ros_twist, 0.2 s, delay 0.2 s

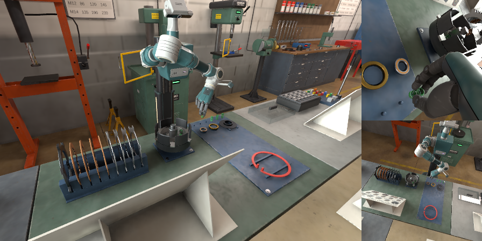R 424 -6 80, -13 -10 -99, 59 -81 0, 6, tips 14 36 124, 25 56 126, 6 58 125, -10 42 56, -22 42 51. Base. Camera 1120 -559 524, -75 44 -49, 50 87 2

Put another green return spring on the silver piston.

twist: {linear: {x: 0.075, y: -0.178, z: 0.118}, angular: {x: -0.01, y: 0.03, z: -0.71}}
gripper: {position: 0.000}
thumb: {thumb_x: 0.000, thumb_y: 0.000, thumb_z: 0.000}
index: {index_x: 0.000, index_y: 0.000, index_z: 0.000}
middle: {middle_x: 0.000, middle_y: 0.000, middle_z: 0.000}
ring: {ring_x: 0.000, ring_y: 0.000, ring_z: 0.000}
little: {little_x: 0.000, little_y: 0.000, little_z: 0.000}
cmd_vel: {linear: {x: 0.000, y: 0.000}, angular: {z: 0.00}}
